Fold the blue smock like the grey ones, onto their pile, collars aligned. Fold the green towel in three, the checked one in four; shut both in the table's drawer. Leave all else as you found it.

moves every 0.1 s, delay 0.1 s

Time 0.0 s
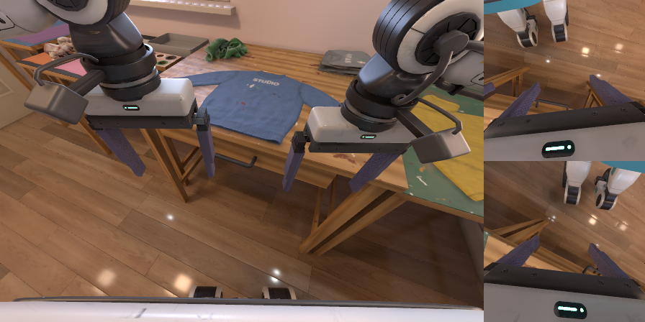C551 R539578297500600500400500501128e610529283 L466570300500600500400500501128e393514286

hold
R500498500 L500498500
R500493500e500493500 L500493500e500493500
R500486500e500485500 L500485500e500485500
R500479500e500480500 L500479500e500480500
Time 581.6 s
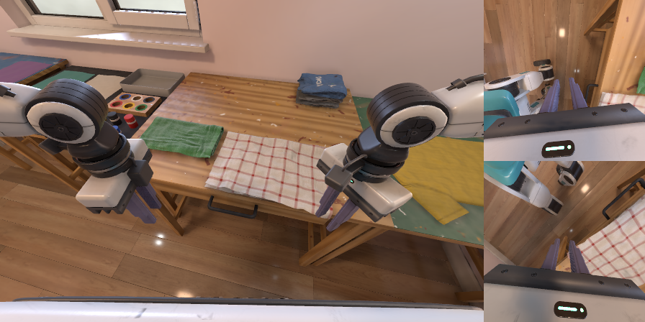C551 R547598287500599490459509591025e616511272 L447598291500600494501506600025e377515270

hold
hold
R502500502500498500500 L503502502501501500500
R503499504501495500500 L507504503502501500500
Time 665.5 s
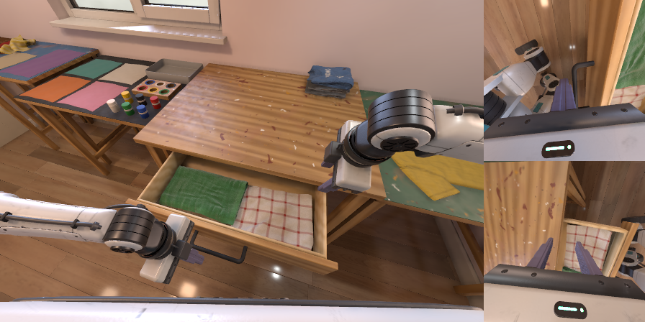C550 R555597316509594532473534410058e620541272 L469642275526597499526493596000e379554273

R507499500 L501505500
R502499500500500500503
L500500500
R500500500
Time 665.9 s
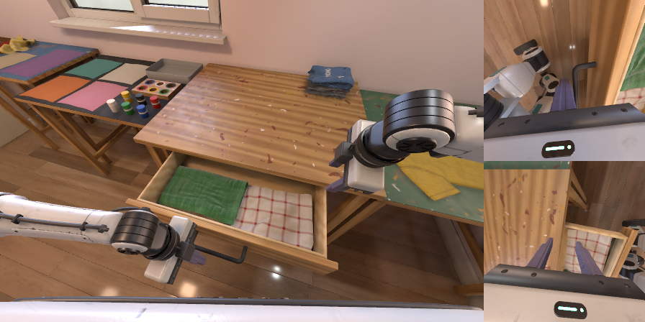C550 R559597316509594533474534410058e623540268 L469645275526596499526493596000e380555273

hold
hold
L500500502
L501500504
L502499506
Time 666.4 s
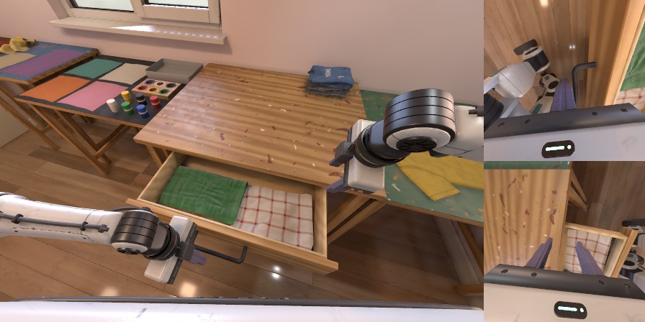C550 R559597316509594533473534410061e623540268 L469644275526596499526493596000e380555273

L503499508
L503500510500501499500
L503500512
L505500519502500500500
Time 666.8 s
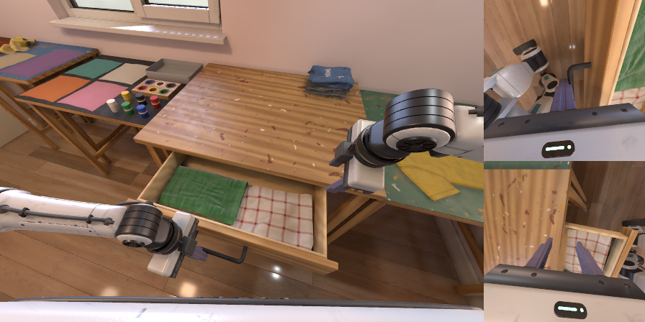C550 R559597316509594533473534410061e623540268 L470644277526596498527494596000e381555275

L507500526504499501500e508497511
L508500530505499501500e511496513
L509500532505499501500
L509500533505499501500
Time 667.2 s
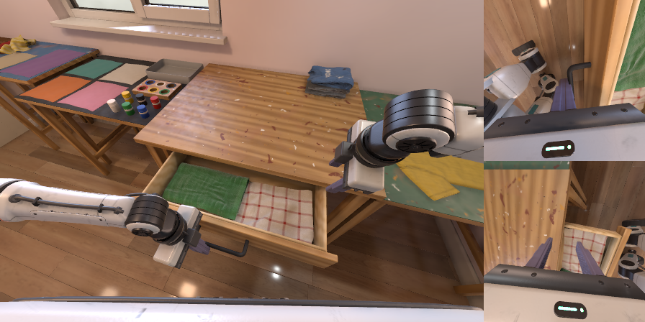C550 R559597316510594533473535410061e623540268 L472645283525597499528494596000e384554279

L509499533505499502500
L509499532506498502500
L509499532506498502500
L509499532506499501500
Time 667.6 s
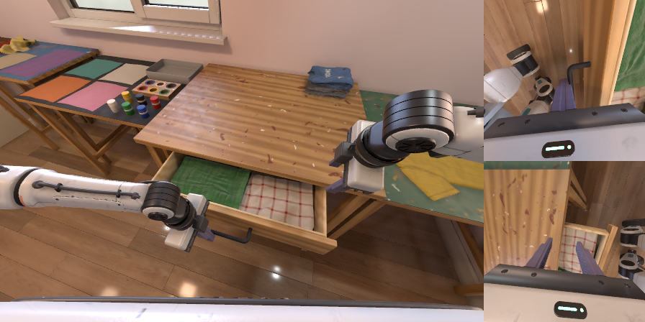C550 R559597316510594533473534410061e623541268 L474645292522597502527492596000e389554283

L509499533505499501500
L509499532505499501500
L509499532506498501500
L509499532506498501500
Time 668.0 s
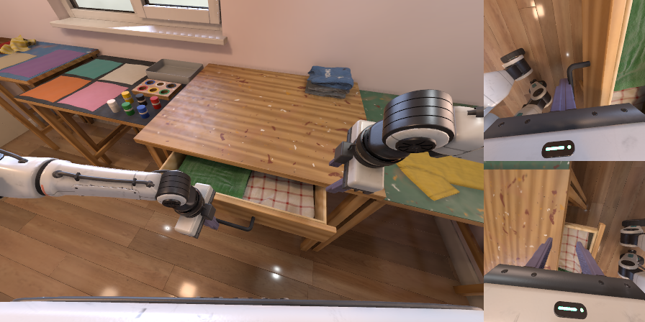C550 R559597316510594533473535410061e623541268 L477645301519598506527489596000e394553287

L509499533505499501500
L509499533505499502500
L509499532506499502500
L509499531506499501500
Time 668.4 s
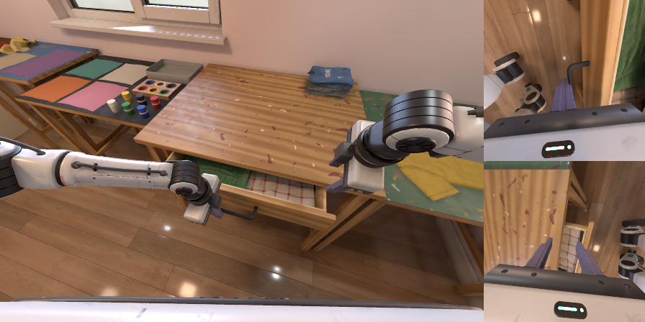C550 R559597316510594533473535410061e623541268 L480645310516598510527486595000e399553291

L509499531505499501500e515497509
L509499532505499502500
L509499531506499502500
L509499531506499502500
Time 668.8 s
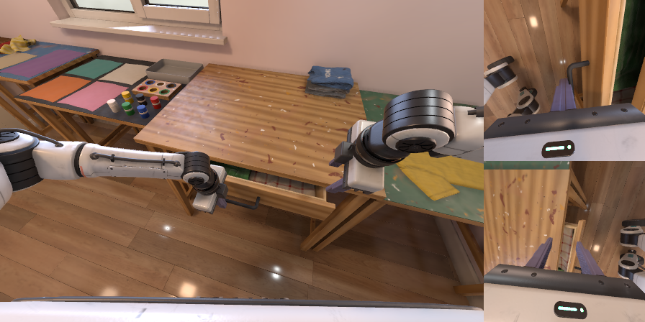C550 R559597316510594533473535410061e623540268 L482645320513598513527483595000e405553294

L509499531505500501500
L509499530505500501500
L508498527505500501500
L507498524505500501500
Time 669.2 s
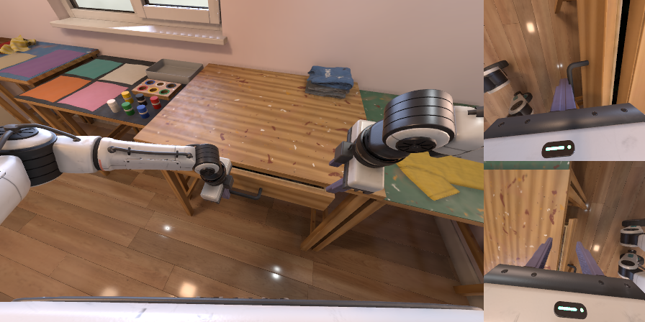C550 R559597316510594533473535410061e623540268 L485645329510598517527481594000e411553297

L507498523
L506498521504500500500
L506498519504500500500
L505498516
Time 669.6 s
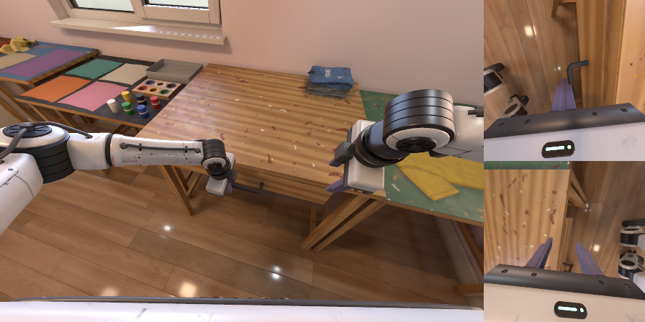C550 R559597316510594533473535410061e623540268 L486645334508598520527479594000e415553298

L504498514503501500500
hold
L503498510
hold
